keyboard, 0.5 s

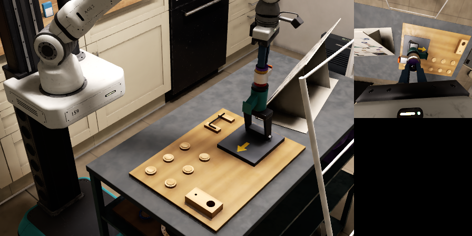R 246 651 1200, -1 100 0, -47 -1 -88, 17. Base. Camera 969, -1 58 81, 100 2 0

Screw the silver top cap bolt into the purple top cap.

> s1 x10
